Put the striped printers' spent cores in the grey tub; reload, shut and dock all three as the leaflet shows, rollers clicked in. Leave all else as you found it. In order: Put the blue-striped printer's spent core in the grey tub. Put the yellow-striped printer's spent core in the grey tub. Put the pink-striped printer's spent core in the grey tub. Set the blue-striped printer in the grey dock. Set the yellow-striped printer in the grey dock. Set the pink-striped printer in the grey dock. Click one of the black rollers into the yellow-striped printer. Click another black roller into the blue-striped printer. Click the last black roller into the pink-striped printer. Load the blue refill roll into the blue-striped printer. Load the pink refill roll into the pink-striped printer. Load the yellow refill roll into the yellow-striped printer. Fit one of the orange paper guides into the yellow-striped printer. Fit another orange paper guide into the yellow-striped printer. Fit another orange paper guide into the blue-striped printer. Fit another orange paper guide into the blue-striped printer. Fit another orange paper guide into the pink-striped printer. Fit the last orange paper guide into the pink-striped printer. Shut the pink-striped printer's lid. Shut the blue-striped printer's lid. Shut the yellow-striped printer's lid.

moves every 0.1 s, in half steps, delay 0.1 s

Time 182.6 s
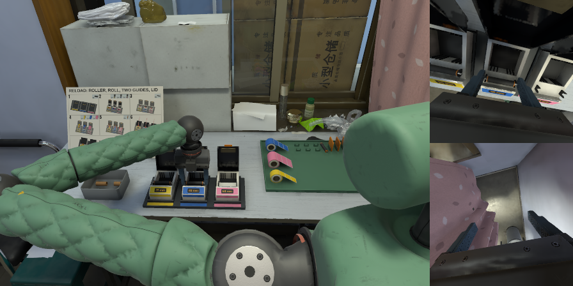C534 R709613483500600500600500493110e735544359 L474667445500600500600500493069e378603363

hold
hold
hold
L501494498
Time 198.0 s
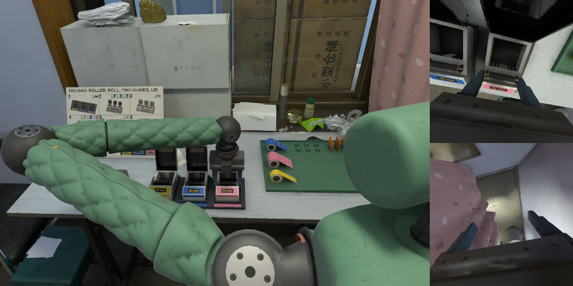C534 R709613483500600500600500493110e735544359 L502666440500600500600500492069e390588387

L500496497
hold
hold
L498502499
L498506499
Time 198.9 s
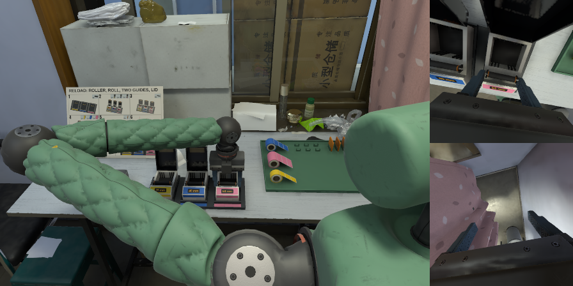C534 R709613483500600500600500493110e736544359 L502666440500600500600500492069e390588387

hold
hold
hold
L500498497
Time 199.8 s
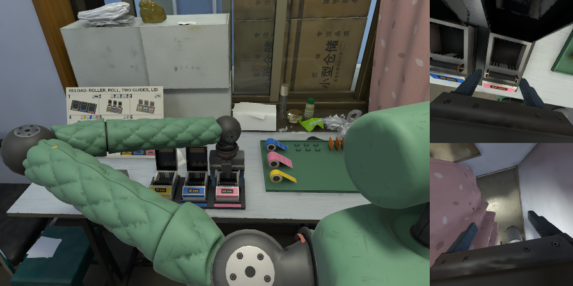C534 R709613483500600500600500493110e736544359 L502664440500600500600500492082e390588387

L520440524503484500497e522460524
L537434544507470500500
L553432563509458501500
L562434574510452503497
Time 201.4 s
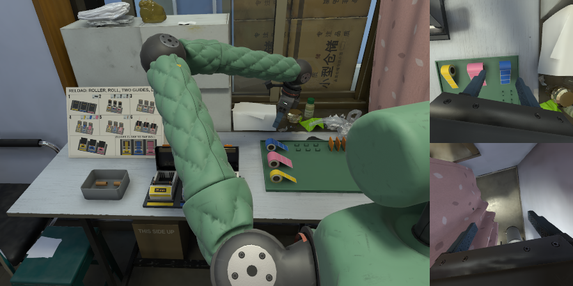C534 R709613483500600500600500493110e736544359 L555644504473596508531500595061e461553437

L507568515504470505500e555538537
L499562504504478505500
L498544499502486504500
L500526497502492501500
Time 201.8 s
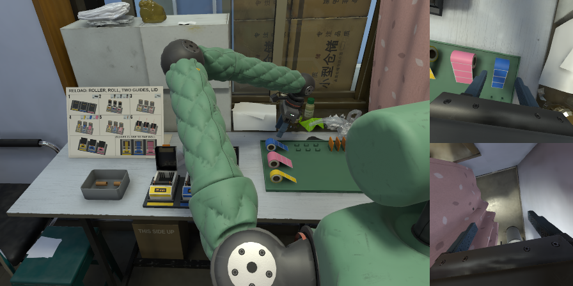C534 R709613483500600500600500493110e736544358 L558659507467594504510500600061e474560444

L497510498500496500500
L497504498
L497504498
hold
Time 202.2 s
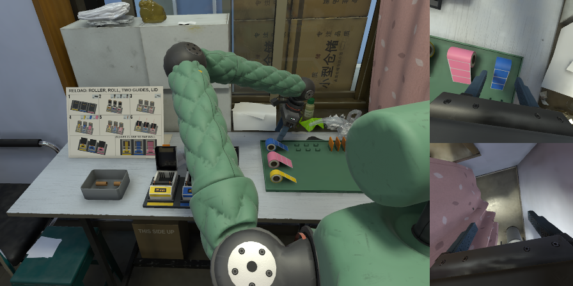C534 R709613483500600500600500493110e736544358 L558661507466594503508500600061e474561445

L498500499
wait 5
L497496498
hold
hold
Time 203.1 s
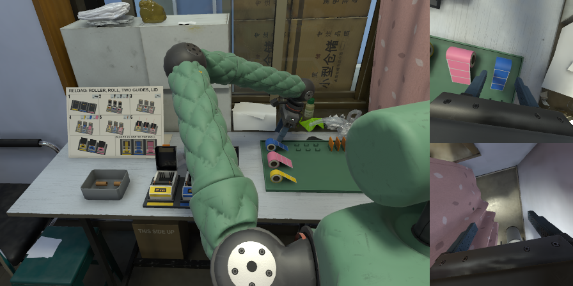C534 R709613483500600500600500493110e736544359 L558661507466594503508500600061e474561445

hold
L492514501
L486530502500498500500
L482538502
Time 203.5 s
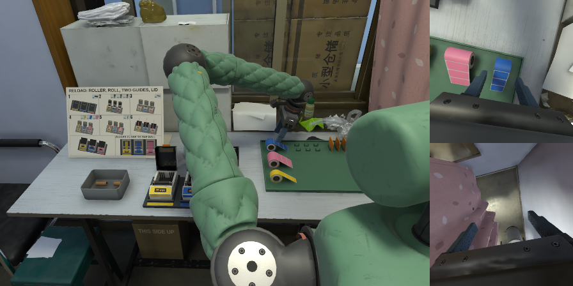C534 R709613483500600500600500493110e736544359 L557664507466594503508500600061e474562445

L486532499e506524512
L490524497e510518510
L494512498
L496504499
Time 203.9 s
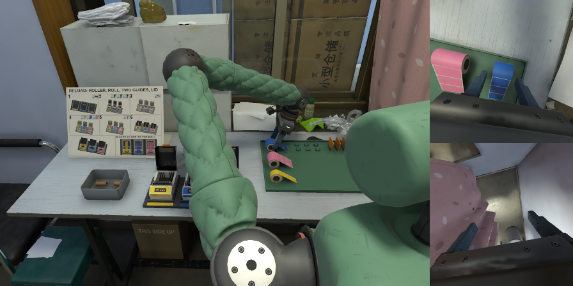C534 R709613483500600500600500493110e736544358 L554670508466594502507500600061e473565446

hold
L498498499500500500495
hold
hold
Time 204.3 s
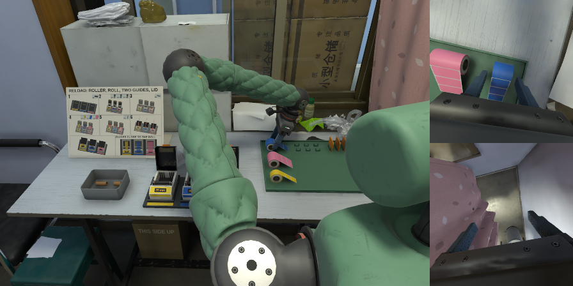C534 R709613483500600500600500493110e736544358 L554671508466594502507500600056e473566447

L498498499501500498495
hold
L497496498500500500495
hold
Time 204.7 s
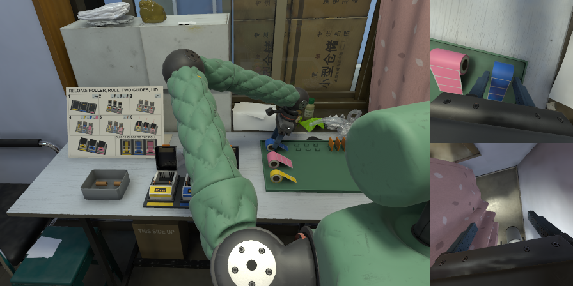C534 R709613483500600500600500493110e736544358 L554671508467594503507500600046e472566446

L500498497500500500495
hold
L498498499500500500495
hold
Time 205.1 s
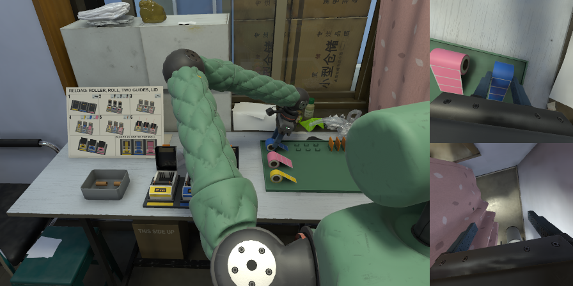C534 R709613483500600500600500493110e736544358 L554671508466594503507500600039e473566447

L498496499500500500495
hold
L498498499501500498495
hold
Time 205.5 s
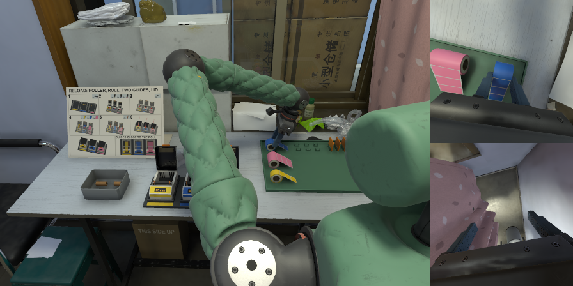C534 R709613483500600500600500493110e736544358 L554671508466594502507500600037e473566447

L497496498500500500505
hold
hold
L498482499
L495464496500502500500
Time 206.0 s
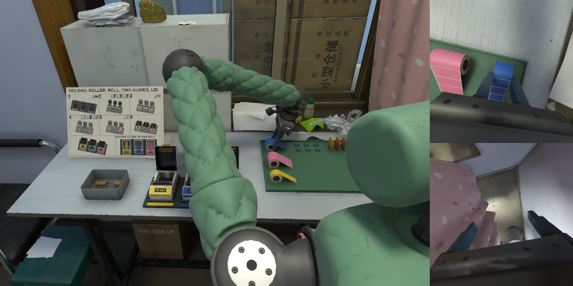C534 R709613483500600500600500493110e736544358 L554670508467594503507500600036e472565446

L482444487500510497500
L466432475500518493500e453474473
L450416466498526489500e426470459
L442406458497532488500e410474450
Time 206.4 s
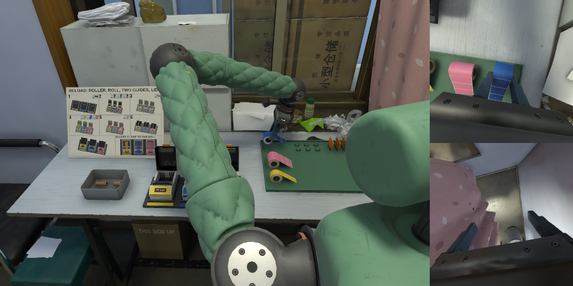C534 R709613483500600500600500493110e736544358 L549658504470595506517499599036e465560442

L435404453495536489500e403482443
L431410452494538488500e403490440
L423426447492540487500
L413440440492544487500
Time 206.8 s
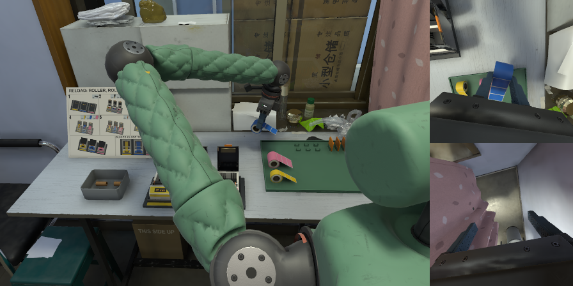C534 R709613483500600500600500493110e736544359 L535638495482598510544499590036e442554427

L405464434491544489500
L399480427488546489500e390550423
L398494426485546489500e397556421
L395498424485546489500e402560414
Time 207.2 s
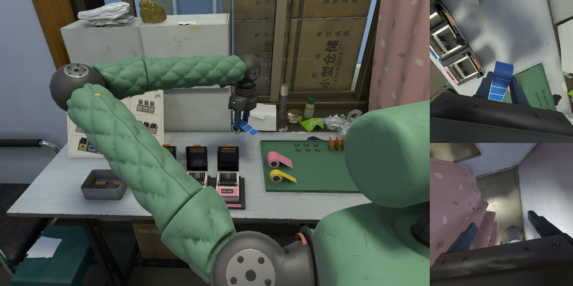C534 R709613483500600500600500493110e736544359 L514632480494600507571499570036e415561409

L395500424484546491500e409566414
L395502424484546491500e420568415
L398508426485548494500e434566420
L401516429484548495500e444568427
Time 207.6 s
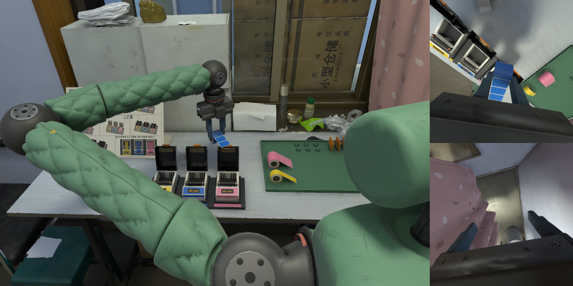C534 R709613483500600500600500493110e736544359 L491632464502600498591499541036e394575388

L421536443482544497500e462558450
L442558458484542498500e478542472
L463574473486536499500e492530494
L483574485489528502500
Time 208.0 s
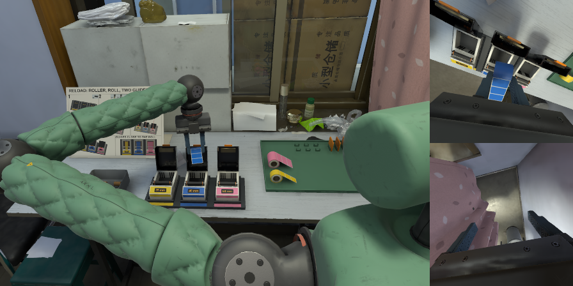C534 R709613483500600500600500493110e736544359 L475642453502599486600499509036e383589374

L493562493492522501500
L498546496496514499500
L500524497498508499500
L500510497
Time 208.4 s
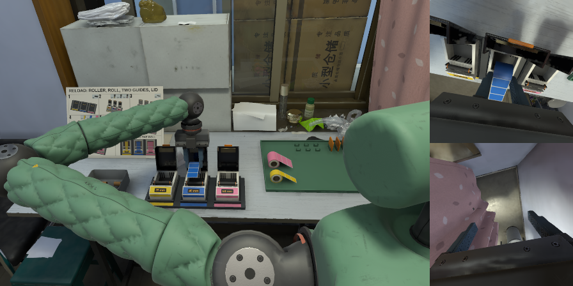C534 R709613483500600500600500493110e736544359 L474655452499598480600500495036e383593375

L501504498
L501502498
hold
L500498497
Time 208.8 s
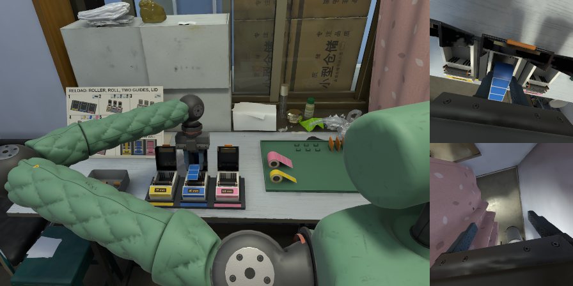C534 R709613483500600500600500493110e736544359 L474657452499598480600500494036e383593375

hold
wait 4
L503498500
hold
hold
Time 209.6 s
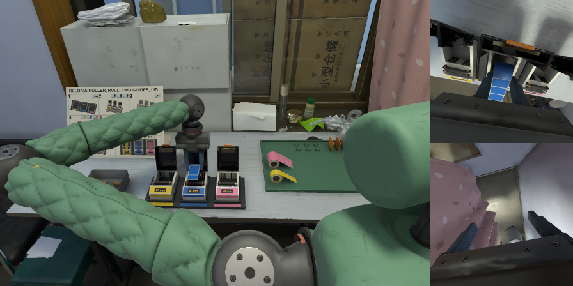C534 R709613483500600500600500493110e736544359 L474657452499598480600500494036e383593376

hold
L501514496499502502500
L501530496
L501536496499500502500e509500519
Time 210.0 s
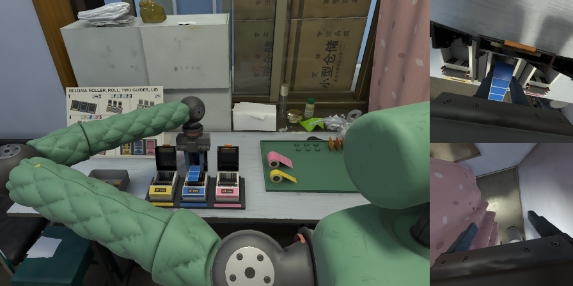C534 R709613483500600500600500493110e736544359 L474659452498598479600500493036e383594376

L500530497e507496515
L500522497500500500500
L500516497
hold
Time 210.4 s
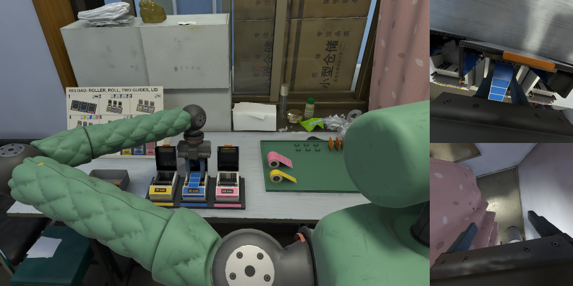C534 R709613483500600500600500493110e736544359 L474666451498598479600501493036e384594377

hold
hold
L500502500500500500516
hold
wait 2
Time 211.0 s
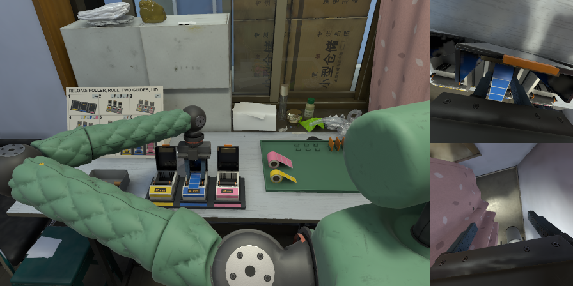C534 R709613483500600500600500493110e736544359 L474666452498598479600500493052e384594378

hold
hold
L501484498
L501468498
L501448498503496500500
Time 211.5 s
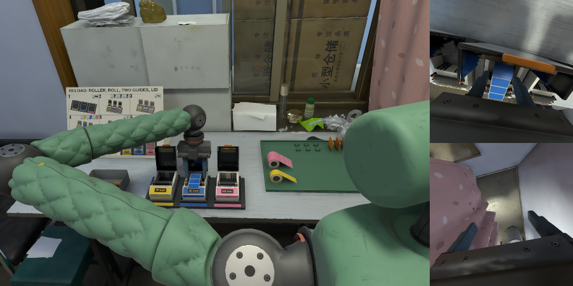C534 R709613483500600500600500493110e736544359 L474665452498598479600500493052e384594377

L501432498503490500503
L503414500507478500500e500476490
L509406504512466501505
L537418514516458502500
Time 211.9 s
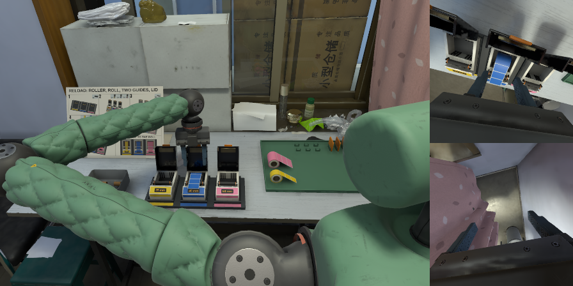C534 R709613483500600500600500493110e736544359 L475649452500599483600500505057e383592375

L568444525516454502503
L595470536516450505500e548438574
L611490541517450507500e563426590
L614496540517452507500e577430598
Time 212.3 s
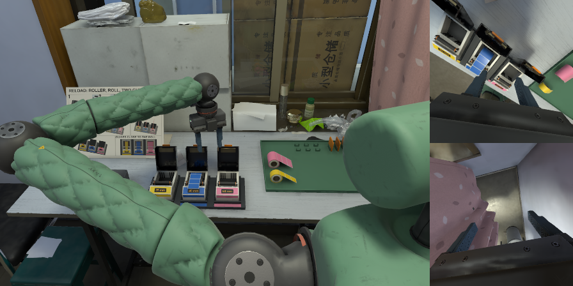C534 R709613483500600500600500493110e736544359 L491639459501600496592501540060e388582382

L617498540516450509505e590430604
L611498538513450509500e600432604
L610502540515452511500e611434602
L602510537513454512500e616444596
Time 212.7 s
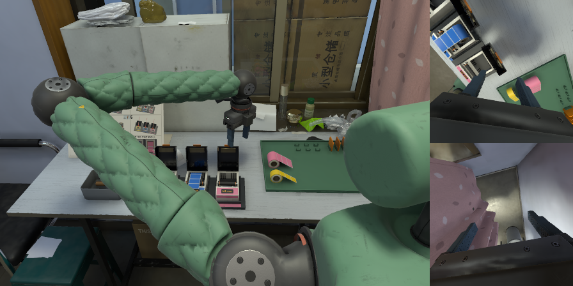C534 R709613483500600500600500493110e736544359 L516639468493600505570501571065e407566402

L595520532511454513504e621454592
L585528529509458511500e617468584
L573536525507462510500e610484577
L564544521507464510500e606492569
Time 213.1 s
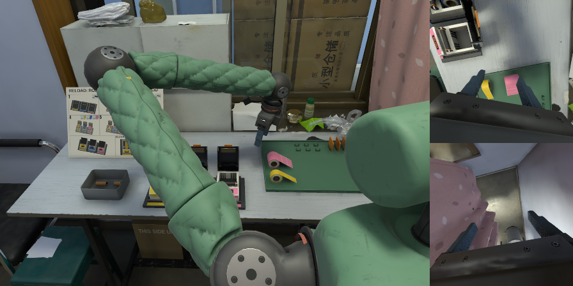C534 R709613483500600500600500493110e736544359 L537645475481598508543501590069e432555421

L558546519506466509504
L554546517505468511500
L548544515503472510500
L539536511503478507500
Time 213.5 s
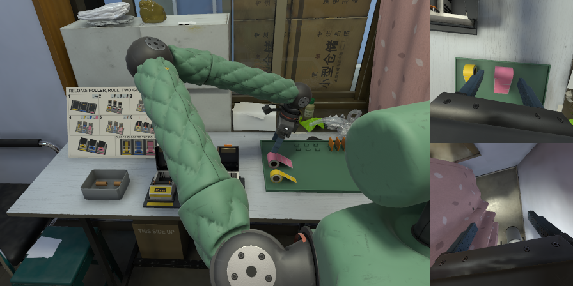C534 R709613483500600500600500493110e736544359 L550655479471596505519500598073e453554433

L529524508501482506500
L516512505502488504500
L507506500
L501502498
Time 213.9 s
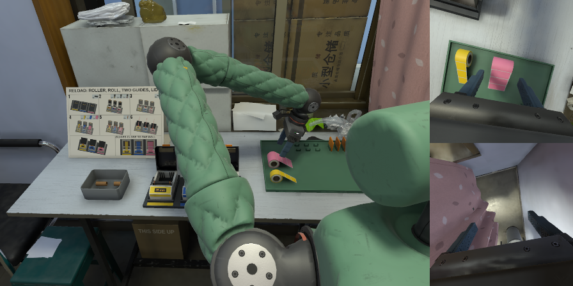C534 R709613483500600500600500493110e736544359 L556661481467594503507500600073e465556439

L498502499
hold
L498500499
hold
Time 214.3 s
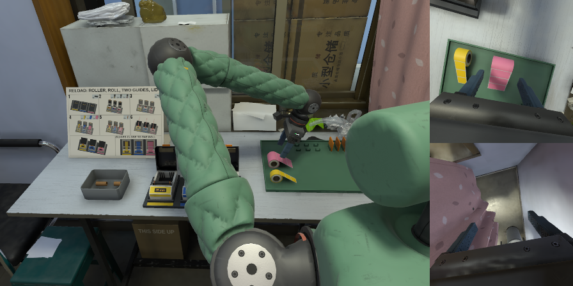C534 R709613483500600500600500493110e736544359 L556661481467594503507499600073e465556440

hold
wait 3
L496496499e509502504
L494496498
hold
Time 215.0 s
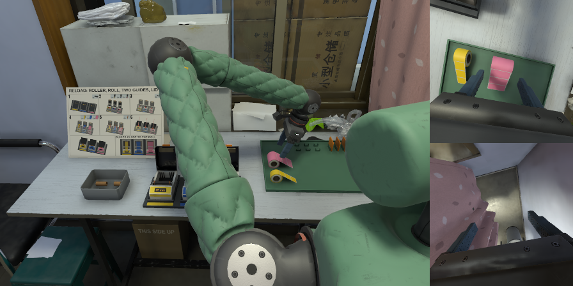C534 R709613483500600500600500493110e736544359 L555661481467594503507499600073e465556439

hold
hold
L494516498498500499500
L488532499
L484536498
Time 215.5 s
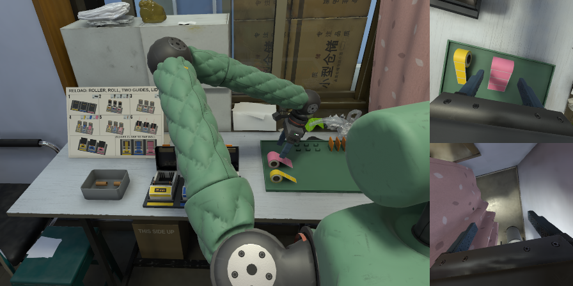C534 R709613483500600500600500493110e736544359 L555663481467594503507500600073e465557440

L486530499
L491522499
L494514498
hold
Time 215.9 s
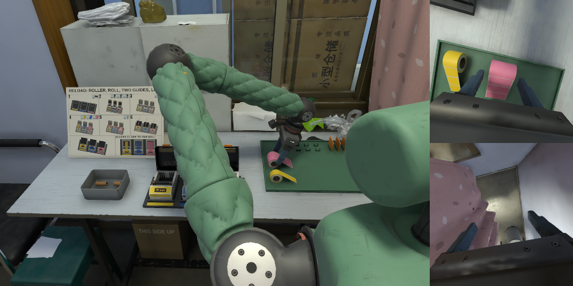C534 R709613483500600500600500493110e736544359 L552670481467594502507500600073e463561441

hold
L497498498500500500495
hold
L498498499
hold
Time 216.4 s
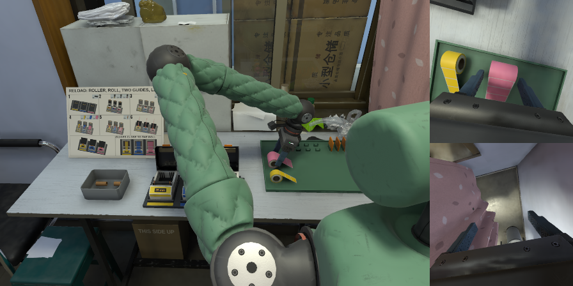C534 R709613483500600500600500493110e736544359 L552671481467594502507500600072e463561442

L498496499500500500495
hold
L498498499500500500495
hold
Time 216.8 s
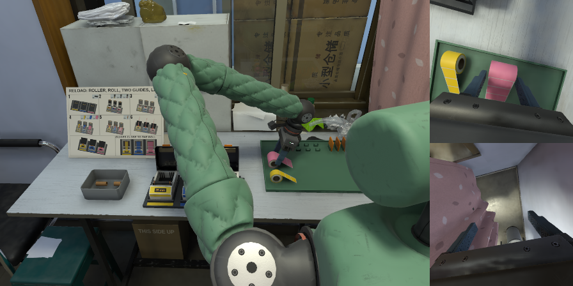C534 R709613483500600500600500493110e736544359 L552671481467594502507500600063e463561442

L500498497501500498495
hold
L497496498500500500495
hold
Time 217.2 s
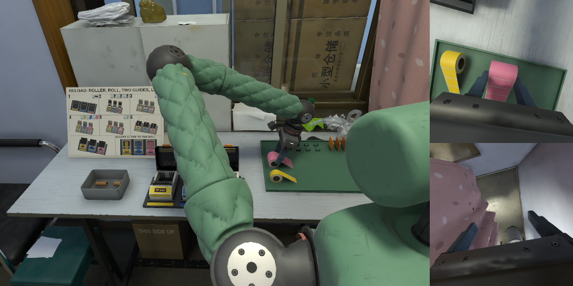C534 R709613483500600500600500493110e736544359 L552671481468595502507500600053e463561442

L498498499500500500495
hold
L498498499500500500495
hold
hold
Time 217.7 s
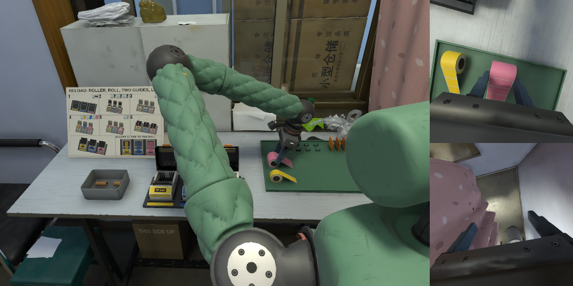C534 R709613483500600500600500493110e736544359 L552671481467594502507500600049e463561442

L498484499e509496501
L495466496501502498500e501488496
L487442491501510496500e477482484
L476422485499522492500e455478470
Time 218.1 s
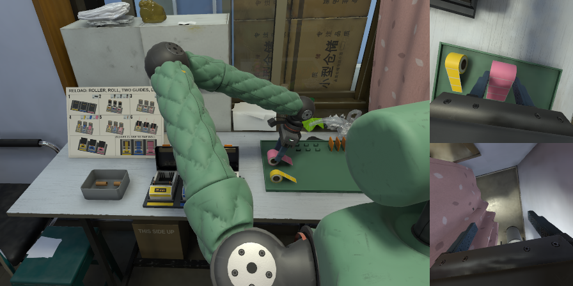C534 R709613483500600500600500493110e736544359 L552666481468595503509500600049e462559440

L466406478497530490500e434478458
L457394474497538488500e418480446
L452394470495544486500e410490440
L447404467493546485500e408502439
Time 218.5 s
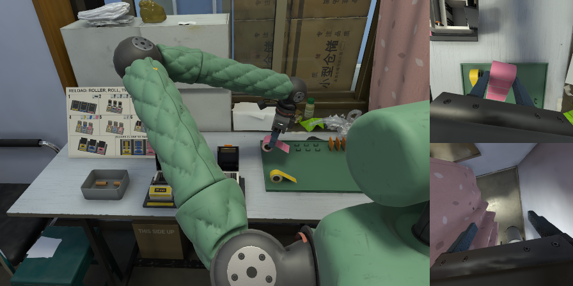C534 R709613483500600500600500493110e736544359 L544646477478597508534500594049e447553429

L441424462491548486500
L434444458488552486500
L430468454488552486500
L426482452485554487500
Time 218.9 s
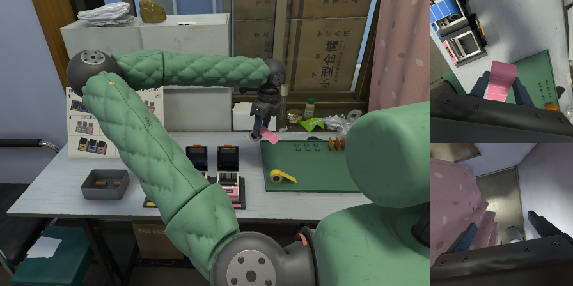C534 R709613483500600500600500493110e736544359 L531631468491599507566500575049e424556414

L423492449484554488500e422552444
L425500451483554490500
L427512450483554493500
L434526455482552494500
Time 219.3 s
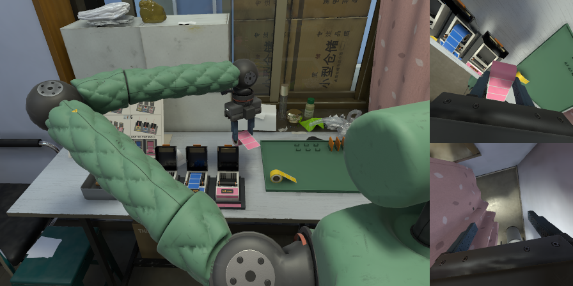C534 R709613483500600500600500493110e736544359 L515630458502600497591500542049e405567400

L445546463482550497500
L458562472484544498500e484540495
L476572482486534499500e497528510
L488576489490528500500
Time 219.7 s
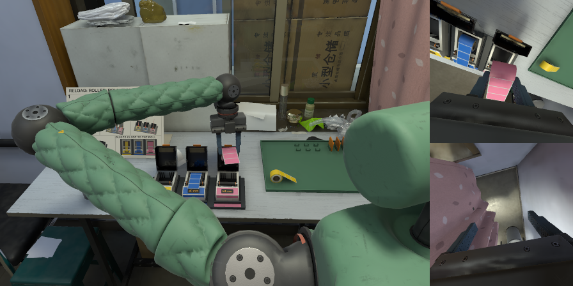C534 R709613483500600500600500493110e736544359 L504641451501599484600500508049e396579393

L495564494494520501500
L498544496497514500500
L500526497498508499500
L500512497
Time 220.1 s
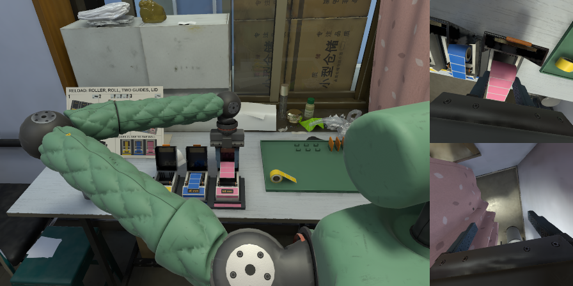C534 R709613483500600500600500493110e736544359 L503655450498598480600501493049e396584396

L500506497500500500500
hold
L500500500
L498500499
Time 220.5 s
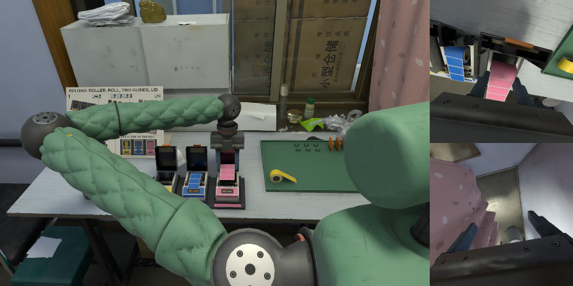C534 R709613483500600500600500493110e736544359 L503656450498598480600500493049e396585397

hold
hold
hold
L501514498496502499500
L501530498493502500500
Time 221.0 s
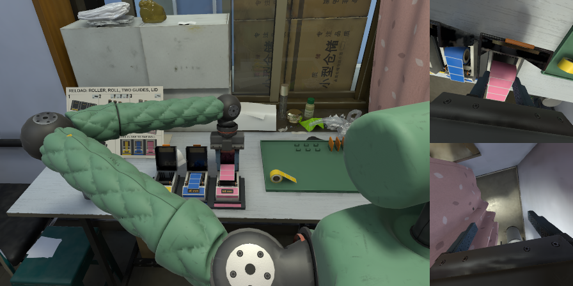C534 R709613483500600500600500493110e736544359 L503657450498598479600500493049e396586397

L501536498e512508521
L498532499e508508516
L498524499e506504512
L500514497e506506512
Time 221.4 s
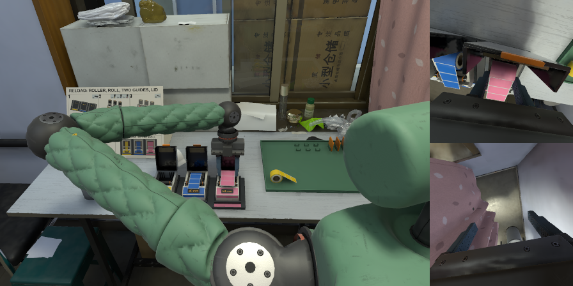C534 R709613483500600500600500493110e736544359 L503665450498597476600500492049e397587399

L500506497e506502509
Le506502509
hold
hold
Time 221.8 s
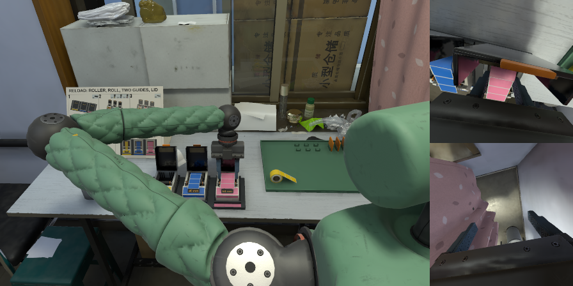C534 R709613483500600500600500493110e736544359 L503666450498597476600500492049e397588399

L498500499500500500517
hold
hold
hold
